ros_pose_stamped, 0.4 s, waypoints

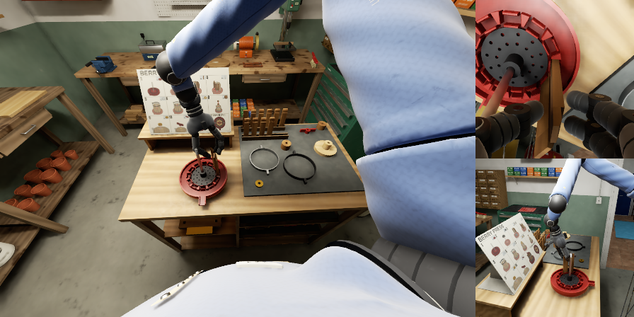R 616 9 1019, -31 -21 -93, 46 -89 5, 23, tips 0 -24 177, 15 22 178, -15 22 178. Base. Head -10 50. Camera 133 -17 1539, 63 -12 -77, -18 -98 0
pose: {position: {x: 0.6160, y: 0.0089, z: 1.0195}, orientation: {x: 0.955, y: 0.228, z: -0.178, w: 0.068}}
gripper: {position: 0.0233}
thumb: {thumb_x: 0.0000, thumb_y: -0.0238, thumb_z: 0.1766}
index: {index_x: 0.0152, index_y: 0.0222, index_z: 0.1782}
middle: {middle_x: -0.0152, middle_y: 0.0219, middle_z: 0.1780}
base: {forward: 0.0000, left: 0.0000, turn_left: 0.000}
head: {pan: -0.182, tilt: 0.870}

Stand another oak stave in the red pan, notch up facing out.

pose: {position: {x: 0.6169, y: 0.0066, z: 1.0958}, orientation: {x: 0.967, y: 0.169, z: -0.182, w: 0.056}}
gripper: {position: 0.0234}
thumb: {thumb_x: 0.0000, thumb_y: -0.0237, thumb_z: 0.1758}
index: {index_x: 0.0152, index_y: 0.0223, index_z: 0.1785}
middle: {middle_x: -0.0152, middle_y: 0.0218, middle_z: 0.1785}
